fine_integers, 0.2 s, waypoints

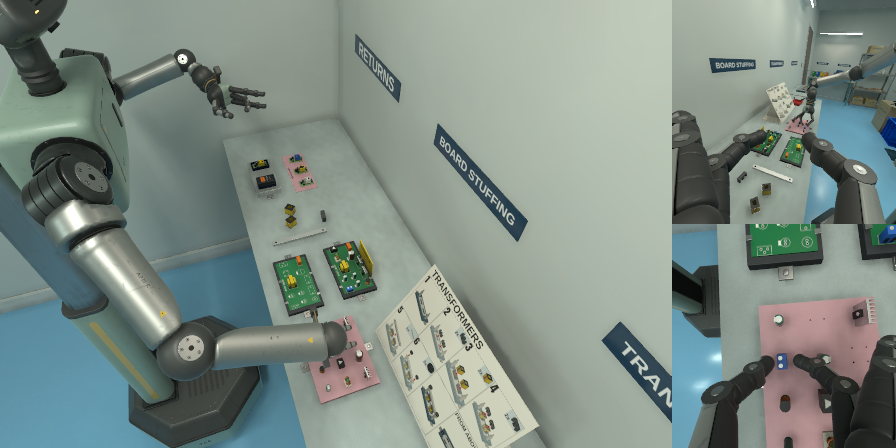R 467 -381 49, 0 41 -91, 100 0 0, 21, tips 0 -20 145, 23 101 131, 0 18 147, -23 101 131. L 429 293 410, 33 -94 -9, -94 -33 -1, 39, tips 0 29 145, 23 -99 132, 0 -28 146, -23 -99 132. Base. Camera 347 -901 1125, 22 64 -73, 94 -33 0
46666,-38114,4879,-19912,-19869,-4330,2067,0,-2016,14507,2303,10096,13070,0,1821,14682,-2303,10095,13072,42904,29254,40980,15288,-10910,14024,3919,0,2933,14465,2303,-9886,13247,0,-2756,14635,-2303,-9882,13250,0,0,0

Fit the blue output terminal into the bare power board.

46404,-38281,4398,-19922,-19870,-4326,2061,0,-2032,14503,2303,10321,12850,0,1774,14674,-2303,10320,12851,42916,29252,40972,15281,-10900,14027,3949,0,3030,14456,2303,-10301,12836,0,-2739,14637,-2303,-10299,12838,8,2,0
